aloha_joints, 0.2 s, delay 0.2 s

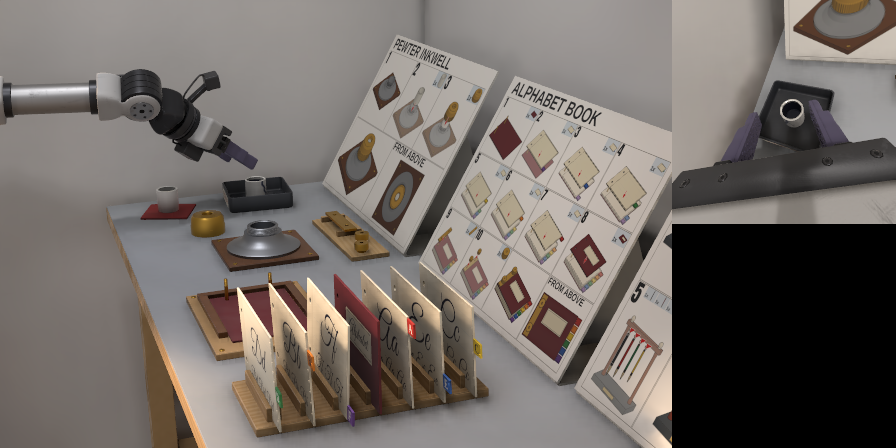R joints -75 77 94 97 137 45 -45, 884 247 85, 79 11 -61, 13 -99 -1, 60. Torso joints 641. Base. Camera 32 -1422 556, 51 81 -30, 84 -54 -3
[-1.313, 1.350, 1.633, 1.698, 2.397, 0.789, -0.778, 0.55, 0.641, 0.000, 0.000, 0.000]

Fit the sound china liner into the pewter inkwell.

[-1.576, 1.388, 1.683, 1.939, 2.330, 0.767, -0.721, 0.55, 0.641, 0.000, 0.000, 0.000]
